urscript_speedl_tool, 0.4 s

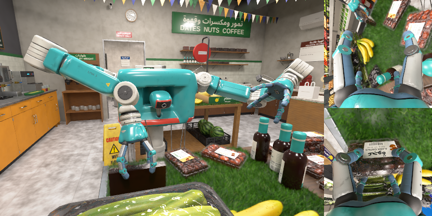R -66 266 411, 17 93 -32, 82 -31 -48, 83, tips 0 -49 123, 47 0 123, 0 47 123, -47 0 123. L 371 117 574, -73 58 -35, -23 27 94, 126, tips 0 73 123, 73 0 123, 0 -73 123, -73 0 123. Camera 369, 0 22 98, 100 0 0

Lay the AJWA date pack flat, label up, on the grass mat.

speedl(in_tool([0.001, -0.005, 0.009, 0.00, 0.00, 0.00]), a=5) # right
rq_move(111) # right
set_thumb([0.000, 0.013, 0.000]) # right
set_index([-0.014, 0.000, 0.000]) # right
set_middle([0.000, -0.014, 0.000]) # right
set_ring([0.013, 0.000, 0.000]) # right
speedl(in_tool([0.000, 0.000, 0.000, 0.00, 0.00, 0.00]), a=5) # left
rq_move(0) # left
set_thumb([0.000, 0.000, 0.000]) # left
set_index([0.000, 0.000, 0.000]) # left
set_middle([0.000, 0.000, 0.000]) # left
set_ring([0.000, 0.000, 0.000]) # left
